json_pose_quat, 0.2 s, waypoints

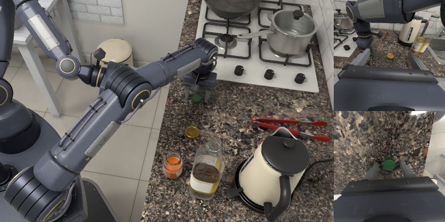R 664 -98 22, 0 0 -100, -67 75 0, 62. L 448 -76 186, 70 -66 -26, -69 -73 0, 110. Camera 157 -594 869, 36 48 -80, 81 -58 2
{"right": {"position": [0.664, -0.098, 0.022], "rotation": [0.001, 0.357, -0.934, -0.001], "gripper": 0.062}, "left": {"position": [0.448, -0.076, 0.186], "rotation": [0.224, 0.738, -0.292, 0.566], "gripper": 0.110}}

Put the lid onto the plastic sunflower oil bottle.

{"right": {"position": [0.665, -0.099, 0.014], "rotation": [0.000, 0.357, -0.934, 0.000]}}
